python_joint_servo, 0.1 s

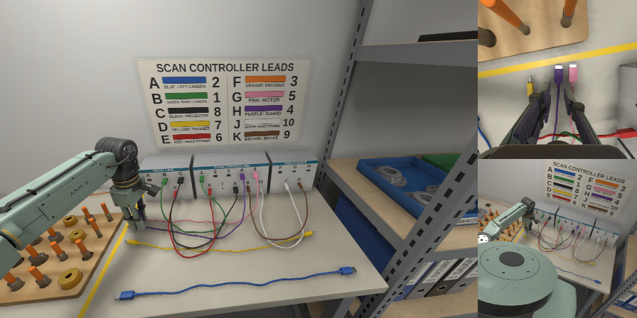R joints -76 103 85 94 -102 -95 -98, 698 255 29, 1 4 -100, 98 -19 0, 24. Torso joints 596. Base. Camera 246 -10 490, 86 -10 -49, -11 -99 0
arm.servo_j([-1.324, 1.803, 1.477, 1.635, -1.772, -1.649, -1.705])
arm.gripper.move(0.024)
torso.move(0.596)
base.move(0.000, 0.000, 0.000)

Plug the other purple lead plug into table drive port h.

arm.servo_j([-1.326, 1.784, 1.504, 1.638, -1.752, -1.623, -1.698])
torso.move(0.598)
